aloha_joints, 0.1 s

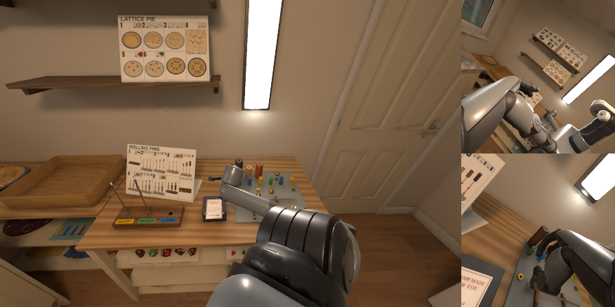R joints -27 42 13 111 1 -72 75, 367 -618 176, 5 -15 -99, 34 -93 16, 10, tips 17 28 107, 26 65 109, 6 44 75, -13 40 66. L joints 16 60 68 114 -38 102 -105, 169 294 734, -27 -93 -24, -96 28 -1, 96, tips 17 13 122, 29 -106 123, 6 -107 125, -18 -107 121. Torso joints 770. Base. Head -62 34. Camera 91 -78 764, 39 -73 -56, -88 -47 0
[0.282, 1.039, 1.185, 1.992, -0.671, 1.780, -1.830, 1.00, 0.017, 0.013, 0.122, 0.029, -0.106, 0.123, 0.006, -0.107, 0.125, -0.018, -0.107, 0.121, -0.477, 0.737, 0.225, 1.942, 0.015, -1.265, 1.310, 0.10, 0.017, 0.028, 0.107, 0.026, 0.065, 0.109, 0.006, 0.044, 0.075, -0.013, 0.040, 0.066, 0.770, 0.000, 0.000, 0.000, -1.082, 0.593]

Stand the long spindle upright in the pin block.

[0.282, 1.038, 1.185, 1.993, -0.671, 1.781, -1.830, 1.00, 0.017, 0.013, 0.122, 0.029, -0.106, 0.123, 0.006, -0.107, 0.125, -0.018, -0.107, 0.121, -0.538, 0.715, 0.310, 1.865, 0.111, -1.139, 1.299, 0.11, 0.018, 0.028, 0.107, 0.026, 0.065, 0.109, 0.006, 0.044, 0.075, -0.013, 0.040, 0.066, 0.770, 0.000, 0.000, 0.000, -1.080, 0.594]
